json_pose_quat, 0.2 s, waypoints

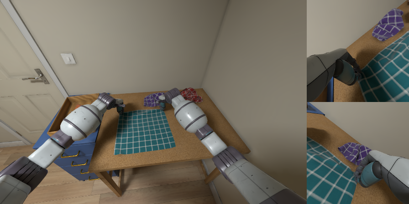R 841 -153 832, 1 0 -100, 99 13 1, 0, tips 22 53 151, 30 69 154, 6 65 152. L 830 187 832, 1 1 -100, -99 11 -1, 0, tips 22 -54 151, 30 -71 155, 6 -65 152. Base. Head -6 41. Camera 166 -9 1506, 75 -8 -66, -10 -99 0
{"right": {"position": [0.841, -0.153, 0.832], "rotation": [0.003, 0.661, 0.750, 0.001], "gripper": 0.000, "thumb": [0.022, 0.053, 0.151], "index": [0.030, 0.069, 0.154], "middle": [0.006, 0.065, 0.152]}, "left": {"position": [0.830, 0.187, 0.832], "rotation": [0.007, -0.666, 0.746, 0.002], "gripper": 0.000, "thumb": [0.022, -0.054, 0.151], "index": [0.030, -0.071, 0.155], "middle": [0.006, -0.065, 0.152]}, "base": [0.000, 0.000, 0.000], "head": [-0.101, 0.720]}

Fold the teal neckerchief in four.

{"right": {"position": [0.833, -0.154, 0.847], "rotation": [0.008, 0.661, 0.750, 0.007], "thumb": [0.024, 0.071, 0.144], "index": [0.029, 0.052, 0.147], "middle": [0.006, 0.062, 0.150]}, "left": {"position": [0.821, 0.186, 0.846], "thumb": [0.025, -0.073, 0.143], "index": [0.029, -0.054, 0.148], "middle": [0.006, -0.063, 0.151]}}
